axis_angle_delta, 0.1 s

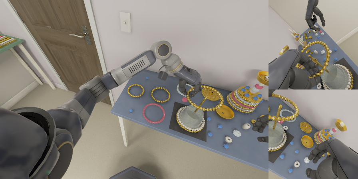R 402 -330 215, 0 0 -100, 100 0 0, 19, tips 15 30 125, 24 64 125, 7 64 125, -10 40 66, -21 39 60. L 502 -82 212, 2 -24 -97, 0 97 -24, 7, tips 15 -35 125, 24 -57 125, 7 -58 126, -10 -42 56, -22 -42 51. Base. Camera 105 26 630, 60 23 -76, 36 -93 0

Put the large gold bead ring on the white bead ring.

right position: 0.0 0.1 0.0; gripper: 1.9; thumb: 0.0 0.1 0.0; index: 0.0 0.0 0.0; middle: 0.0 0.0 0.0; ring: 0.0 0.0 0.0; little: 0.0 0.0 0.0
left position: 0.1 0.1 -4.5; rotation: -0.29 0.17 0.94 0.2; gripper: 0.0; thumb: 0.2 -2.1 -0.8; index: -0.2 0.9 -0.3; middle: -0.1 1.0 -0.5; ring: 0.0 0.0 0.0; little: 0.1 0.0 0.1
base: 0.0 0.0 0.0
